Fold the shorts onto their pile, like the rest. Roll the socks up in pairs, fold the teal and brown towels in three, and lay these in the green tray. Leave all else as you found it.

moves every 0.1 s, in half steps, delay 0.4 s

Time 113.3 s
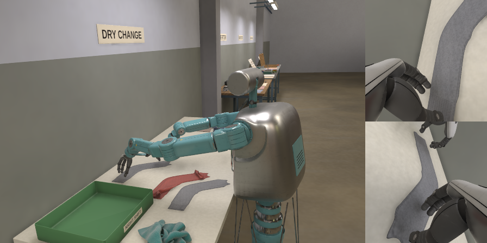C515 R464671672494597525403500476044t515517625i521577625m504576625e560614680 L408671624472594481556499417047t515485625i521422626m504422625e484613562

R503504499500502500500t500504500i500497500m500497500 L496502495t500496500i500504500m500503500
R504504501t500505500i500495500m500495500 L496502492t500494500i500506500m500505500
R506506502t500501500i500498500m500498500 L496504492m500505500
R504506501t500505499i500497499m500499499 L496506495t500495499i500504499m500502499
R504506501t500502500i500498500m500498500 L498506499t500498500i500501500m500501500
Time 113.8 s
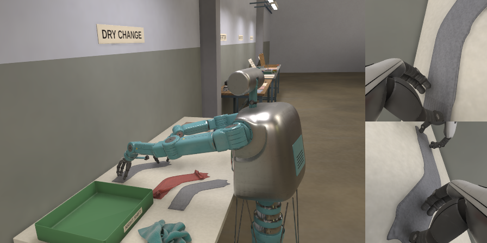C515 R462674673494597525403500476044t515517625i521577625m504576625e559616677 L407675625472594481556500417047t515485625i521422626m504422625e486614569

R502504501t500505499i500497500m500498500 L500504500m500501500
Rt500509498i500494499m500496499 Lt500501500
Rt500499500i500500501m500499500 L500502500
Ri500502501m500501501
hold
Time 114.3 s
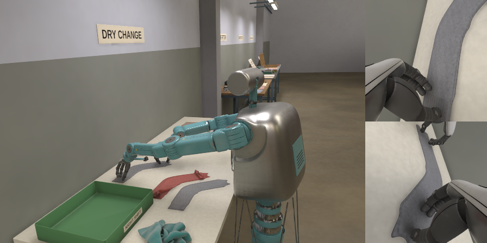C515 R464676673494597525403500477034t515523624i521572625m504572625e560617679 L406676624472594481556500417035t515478624i521429625m504427625e487614569

Rm500501500
R500502500 Li500500499
R500504500 L500502500
R500506500 L500504500
R499506502i500500499 Li500499500
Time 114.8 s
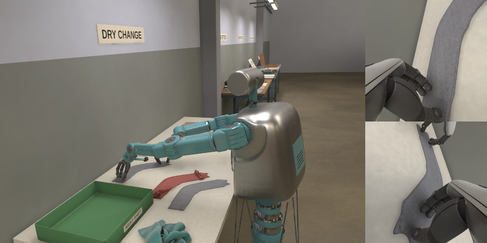C515 R464676673494597525403500477033t515523624i521571626m504571626e560617679 L406676624472594481556500417035t515479624i521428626m504428625e487614569

R499508502 L498504499
hold
Li500499501
L498504499
R501508503i500501501 L499506497
